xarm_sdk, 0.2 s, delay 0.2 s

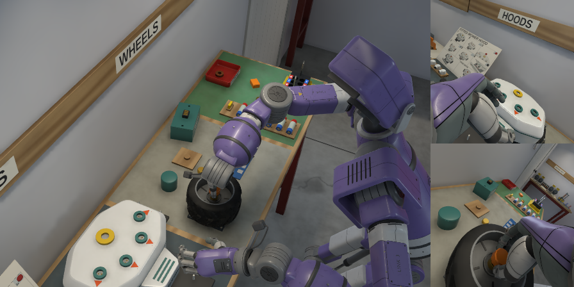R 482 77 967, 1 0 -100, 0 -100 0, 25, tips 13 26 124, 24 66 125, 5 67 124, -11 43 56. L 479 370 1091, 50 -65 -57, -79 -61 0, 53, tips 15 -13 124, 21 -81 125, 4 -81 125, -13 -81 122. Base. Camera 369 1076 2149, 9 -71 -70, -98 -19 7
right.set_servo_cartesian([482.4, 77.0, 966.8, 179.7, -0.4, -0.1])
right.set_gripper_position(224)
right.move_thumb(13.3, 26.2, 124.0)
right.move_index(24.5, 66.3, 124.8)
right.move_middle(5.5, 66.7, 124.2)
right.move_ring(-10.7, 43.0, 55.6)
left.set_servo_cartesian([478.8, 369.8, 1090.5, -179.5, -55.1, -52.9])
left.set_gripper_position(472)
left.move_thumb(14.8, -12.6, 124.0)
left.move_index(20.8, -80.9, 125.4)
left.move_middle(4.2, -81.0, 125.4)
left.move_ring(-13.0, -81.5, 121.7)
base.move(0.0, 0.0, 0.0)

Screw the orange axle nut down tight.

right.set_servo_cartesian([482.6, 76.8, 967.2, 179.8, -0.4, -2.1])
right.set_gripper_position(92)
right.move_thumb(18.3, 46.2, 119.0)
right.move_index(22.2, 57.2, 123.0)
right.move_middle(5.5, 58.9, 121.4)
right.move_ring(-10.8, 43.1, 55.5)
left.set_servo_cartesian([478.8, 368.9, 1091.0, -179.5, -55.1, -53.0])
left.set_gripper_position(470)
left.move_thumb(14.8, -12.2, 124.0)
left.move_index(20.8, -81.0, 125.4)
left.move_middle(4.2, -80.4, 125.3)
left.move_ring(-12.5, -82.2, 121.5)
